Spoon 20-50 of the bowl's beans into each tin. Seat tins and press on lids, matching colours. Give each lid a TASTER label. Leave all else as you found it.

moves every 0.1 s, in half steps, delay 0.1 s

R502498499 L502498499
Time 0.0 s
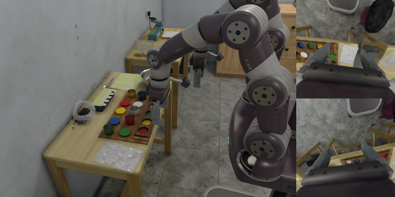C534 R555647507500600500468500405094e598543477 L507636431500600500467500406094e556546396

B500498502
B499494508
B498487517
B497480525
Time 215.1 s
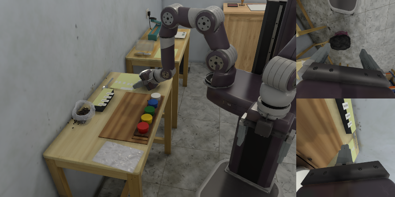C534 R479668536425556536451417526000e527566512 L571622370500600500577500437094e621533405

R598494470495518489500
R594496471495518489500
R581502471495514491500
R562508477498508494500
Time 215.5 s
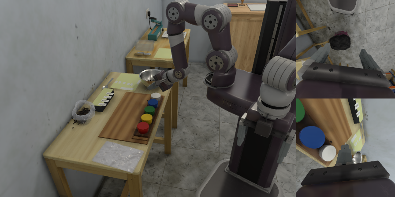C534 R501668528435563543448423536000e532562510 L571622370500600500577500437094e621533405

R536506487499504496500
R515502493499502498500
hold
hold
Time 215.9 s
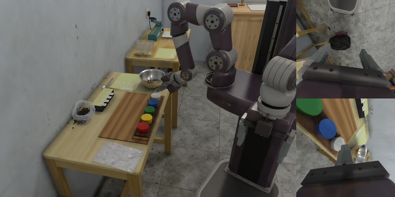C534 R506669527437565544447424537000e532564509 L571622370500600500577500437094e621533405

hold
R493506504
R483514507
R487518506
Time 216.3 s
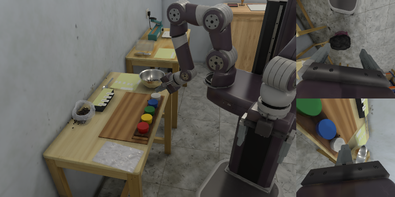C534 R503671528437564544447424537000e530565510 L571622370500600500577500437094e622533405

R495516504499498498500
R499508502492498488500
R498502501482500476510
R500500500479500471509
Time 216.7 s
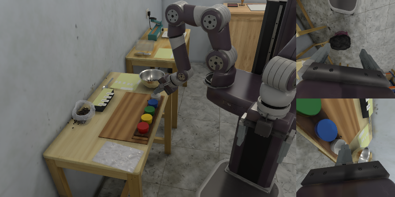C534 R503673528443572539440431541002e530562510 L571622371500600500577500437094e621533405

R502500499478500469511
R502498499478500469500
R502498499478500469504
R502502499479500471500
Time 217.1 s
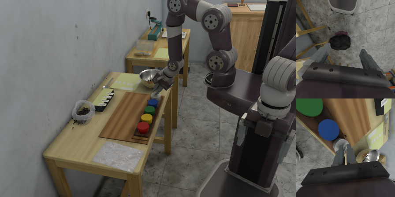C534 R503673528464590524426457552017e532553509 L571622370500600500577500437094e621533405

R502504499479500471506
R503504497480500469500
R505504496480500469500e475496514 Le500502500
R507504496480500470500
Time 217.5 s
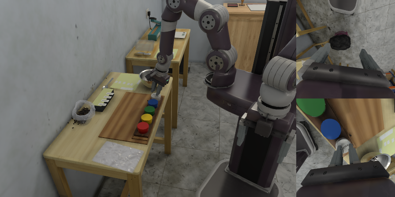C534 R503675528486599510419483556023e529551510 L571622370500600500577500437094e622533405

R507504496481500472500
R507502496482500476500
R507502496483500480500
R507504496490500488500
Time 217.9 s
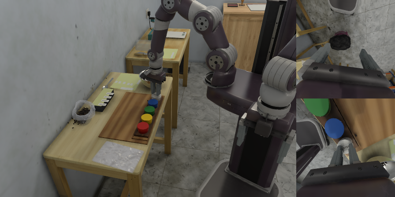C534 R504676527502600498418503557023e525553514 L571622370500600500577500437094e622533405

R505506496
R507508496
R505508496500500500500
R503506497
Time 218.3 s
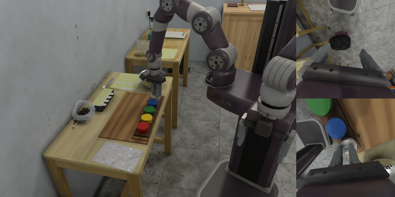C534 R505677527504600497418505557023e524555514 L571622370500600500577500437094e622533405

R504506499
R507504496
R510504493500500500509
R512502492
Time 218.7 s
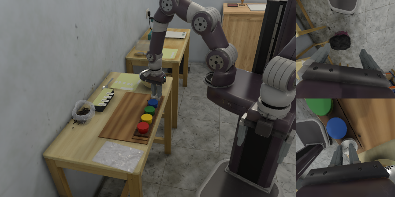C534 R506678526504600497418505557030e524555514 L571622371500600500577500437094e621533405

R512502492499500498510
hold
R505500496500500500500
R503494497503500503500
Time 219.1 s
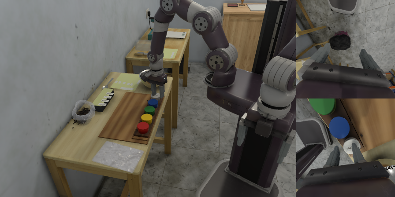C534 R507678525504600498418504557040e525554514 L570622371500600500577500437094e621533405

R500486500504500507480
R486488510
R476498518
R483510514501500502500
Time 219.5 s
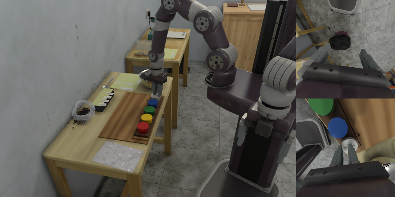C534 R504676527501600499418501557020e525554514 L571622370500600500577500437094e622533405

R495516504
R502512499
hold
hold
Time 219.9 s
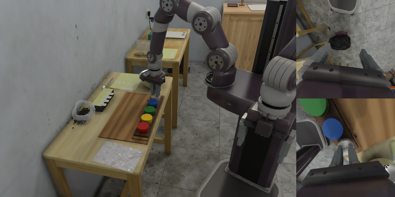C534 R503678528499600500418500557020e524555514 L571622370500600500577501437094e621533405

hold
R502492499
R498480499501500502500
R473472502510496512500
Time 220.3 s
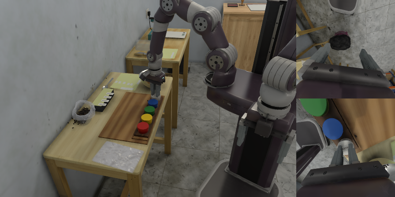C534 R503676528499600500418499557020e525554514 L570622371500600500577500437094e621533405

R450472507518492526500
R432482510523492535500e509498474
R422494511525490540500e505518475
R414500512526490544500e494528481
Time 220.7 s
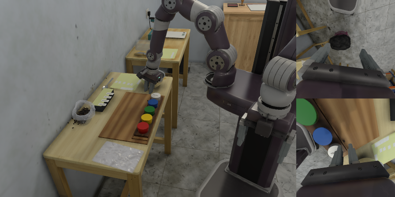C534 R489673530475596515418471549020e526553508 L571622370500600500577500437094e622533405

R409498509527490546500e480534489
R409498509525490549500e475544493
R409498509526490551500
R411498510525488553500
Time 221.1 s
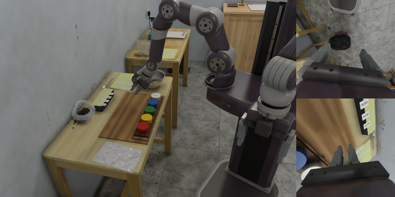C534 R468673532443577529431436535020e521563506 L570622371500600500577500437094e622533405

R420502512522484552500
R435508512519476549500
R447514512515470543500
R469512507509476531500
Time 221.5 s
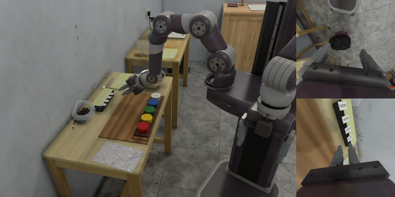C534 R453675535416548525454412514020e516580513 L570622370500600500577500437094e622533405

R492506502505488515500
hold
hold
hold
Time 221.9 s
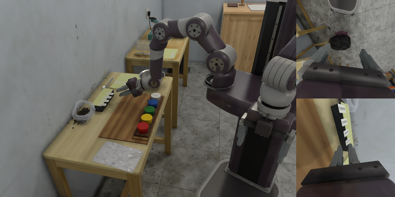C534 R452676535412542522459409510020e516584515 L571622370500600500577500437094e622533405

R501498502
hold
hold
R487506504
R471512509
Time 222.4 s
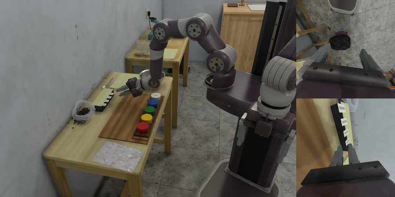C534 R451677535412542522459409510020e516585515 L571622370500600500577500437094e622533405

R466512511
R466506511
R469502507
R475498506
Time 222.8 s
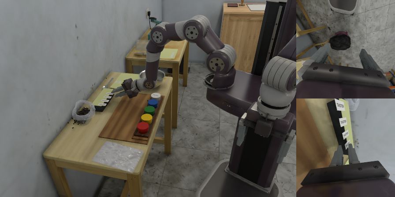C534 R442679538412542522459409510020e513589515 L570622370500600500577500437094e622533405

R487496504
R496498501
hold
hold
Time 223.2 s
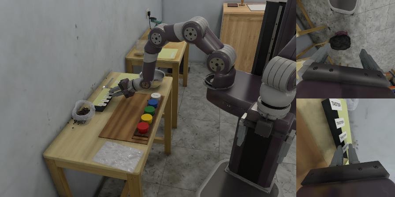C534 R440679538412542522459409510020e512589515 L571622370500600500577500437094e622533405

R502496499500500500480
hold
hold
hold
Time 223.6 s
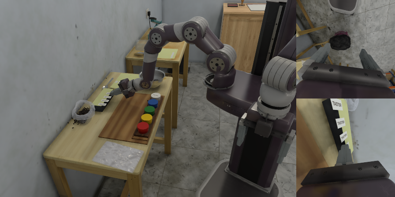C534 R440679538412542522459409510000e512589515 L571622370500600500577500437094e622533405

hold
hold
R502492499
R502486499
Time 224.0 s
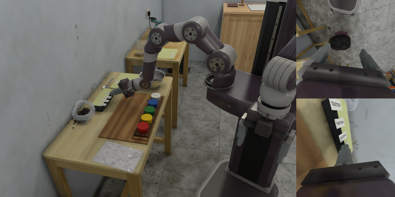C534 R440679538412542522459409510000e512589515 L570622370500600500577500437094e622533405

R504480499
R508476498
R521464494499502498500
R541458485499502496500
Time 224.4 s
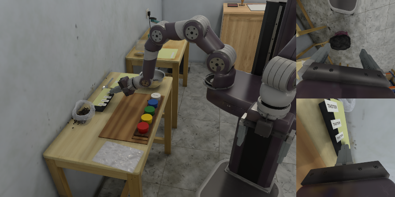C534 R442675538412543522459410511000e514583514 L570622370500600500577500437094e622533405

R566468471498504492500
R585486463497508490500
R590494460496508489500
R592496459495508489500
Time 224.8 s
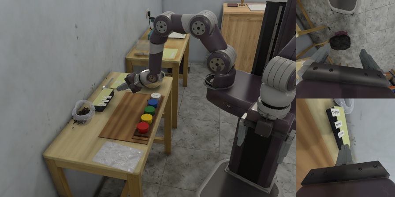C534 R459669530417549525453413514000e520573510 L571622370500600500577500437094e622533405

R594496459495508489500
R594496459496508489500
R594496459496508489500
R594494459496508489500
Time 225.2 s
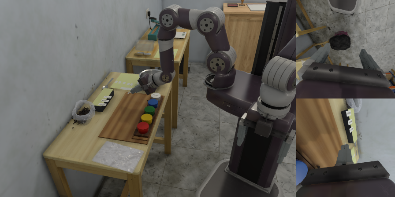C534 R476668523422556528448417519000e525566505 L571622370500600500577500437094e621533405

R594494459496508489500
R592496459496508489500
R581504465495506491500
R563508472496504495500
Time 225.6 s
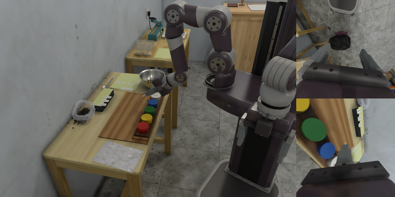C534 R498668513429563530442423525000e529563501 L571622370500600500577500437094e621533405

R535506485
R513502494
R504500499
hold
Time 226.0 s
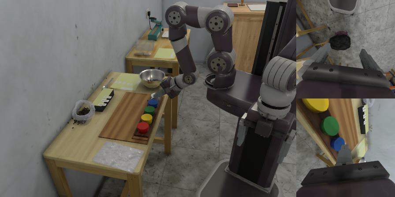C534 R503669511430564531441423526000e529564501 L571622370500600500577500437094e621533405

hold
R492506502
R483516505
R485518505
R492516502499500496500
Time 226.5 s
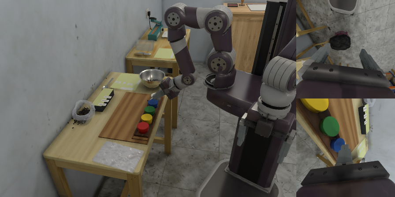C534 R500671512430564531441423526000e527567501 L571622370500600500577500437094e622533405

R496508501493500485500
R500502500488500474510
R502500499486500469509
R502498499486500467500
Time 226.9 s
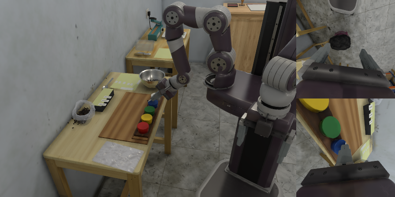C534 R499673512441577526430436531008e527560500 L571622370500600500577500437094e621533405

R502500499485500465504
R501500502485500465508
R501500502485500465500
R502502499484500467506
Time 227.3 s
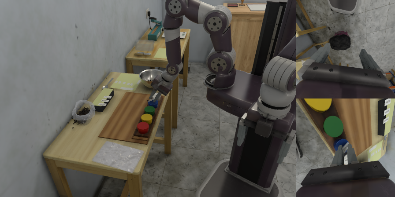C534 R499674513464592516416460537016e529552500 L571622370500600500577500437094e621533405

R503504497484500467500
R508504498486500467500
R508504498486500467500
R508504498486498469500
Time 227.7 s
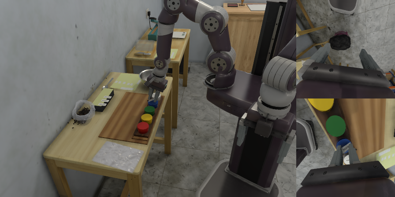C534 R499675512487599506410486540022e526551501 L571622370500600500577500437094e622533405

R507504496487498472500
R507502496489500476500
R508504498493502485500
R508506498
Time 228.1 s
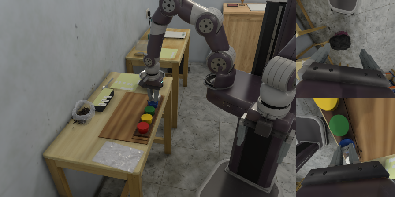C534 R500676512504600498409504540022e522554503 L570622370500600500577500437094e622533405

R508506498500500500500
R506506498
R506508498
R506508498
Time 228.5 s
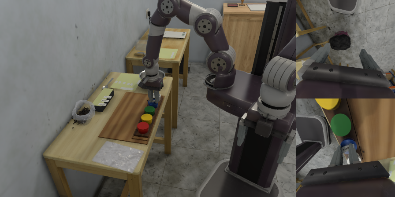C534 R501677511505600498409505540022e521554503 L571622370500600500577500437094e622533405

R508506498
R511506495499500498509
R515506493
R511504495500500500509
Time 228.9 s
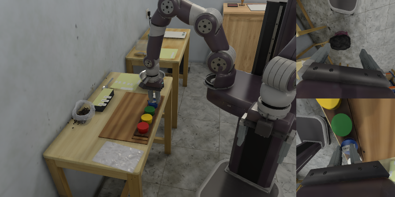C534 R503678511504600498409505540032e522554503 L571623370500600500577500437094e621533405

R511502495
R504502499
R504494499501500504500
R500488500502500508480
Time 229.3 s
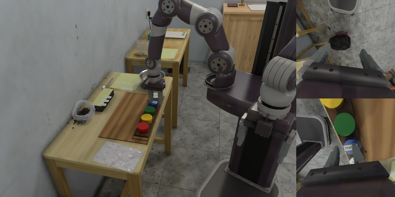C534 R504677510503600499409503540041e523553503 L570622370500600500577500437094e621533405

R485488507502500508500
R474498512
R480510510
R493516504
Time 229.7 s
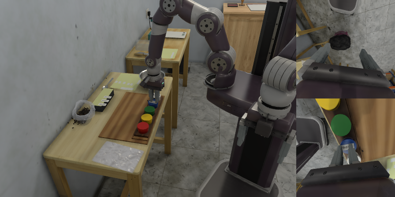C534 R500677512500600500409500541021e522554503 L571622370500600500577500437094e622533405

R502510499
R504506499
hold
hold
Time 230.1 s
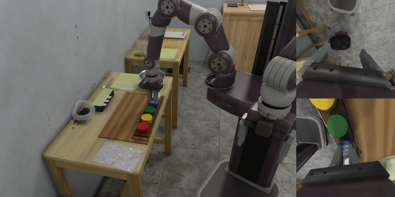C534 R499678512499600500409500541021e522555503 L571622370500600500577500437094e621533405

R502492499
R498480501501500502500
R475472508507498515500
R452472515513498528500
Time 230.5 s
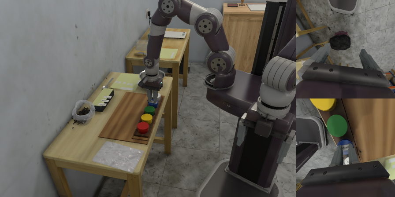C534 R498676513498600501409498540021e524552502 L570622371500600500577500437094e621533405

R432484523518498538500
R418496527520498546500
R410500528522496550500
R410498526520496552500
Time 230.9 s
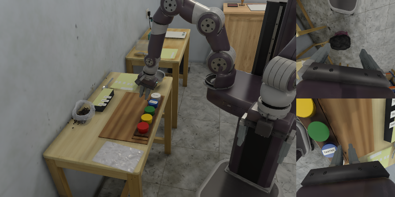C534 R482673518469594513413466536021e523554501 L571622370500600500577500437094e622533405

R413498524520498552500
R416496526520498552500
R418498525520496552500
R424502523520492552500
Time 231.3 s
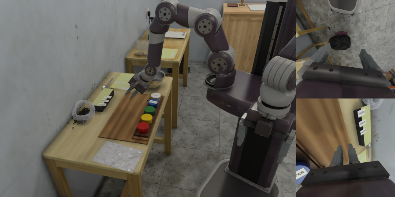C534 R461673524432569526436428525021e516566503 L570622370500600500577500437094e622533405

R437510519517484549500
R452516513513478544500
R475512506509486529500
R494504502504494511500
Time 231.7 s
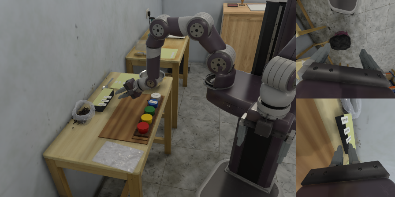C534 R450676527414545522456411512021e512583509 L570622370500600500577500437094e622533405

R502498499501498504500
hold
hold
hold
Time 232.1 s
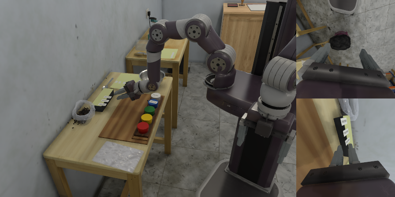C534 R449676527412542522459409510021e512584510 L571622370500600500577500437094e622533405

R487506504
R473512506
R467512508
R465508509
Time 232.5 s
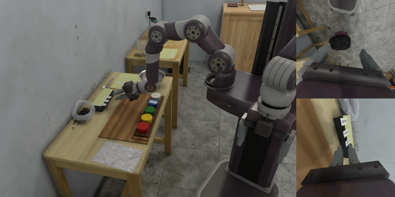C534 R444679528412542522459409510021e510587510 L570622370500600500577500437094e622533405

R469502507
R475498506
R486498502
R496496501
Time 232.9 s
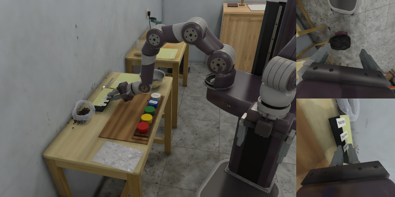C534 R439680529412542522459409510021e508589509 L570622370500600500577500437094e622533405

hold
R502496501500500500480
hold
R502498499
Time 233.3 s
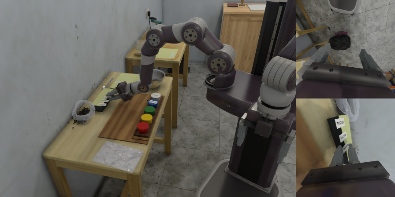C534 R438679529412543522459410510002e509588509 L570622370500600500577500437094e622533405

hold
hold
hold
hold
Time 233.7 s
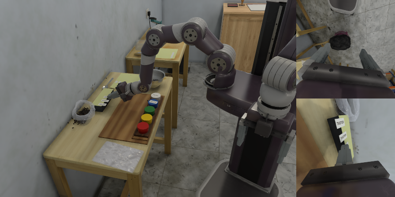C534 R438679529412542522459409510000e508588509 L570622370500600500577500437094e622533405

R502492499
R502484499
R504478499
R508474498
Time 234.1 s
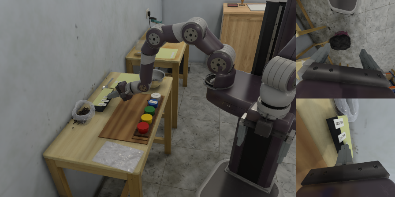C534 R438677529412543522459409510000e509586509 L570622370500600500577500437094e622533405

R522464491499500498500
R542460479499500496500
R565470466498498494500
R582484454497498490500
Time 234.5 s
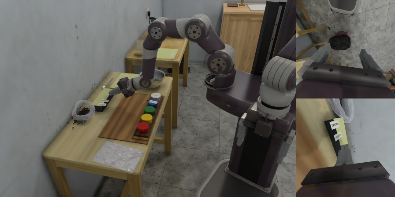C534 R445670526413544521457410511000e513576507 L570622370500600500577500437094e622533405

R587492450496498489500
R589496448498498488500
R589496448498498488500
R589494448496498489500
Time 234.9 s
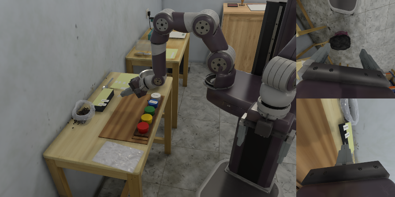C534 R464669515417552519449415511000e518569502 L570622370500600500577500437094e621533405

R589494448496498489500
R590496447496498489500
R591496449496498489500
R587496450496498489500
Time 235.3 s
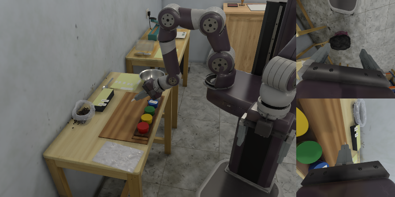C534 R483668504421559517442420513000e523564496 L570622370500600500577500437094e621533405

R577502458498500492500
R562508471498500494500
R537506484
R513502494
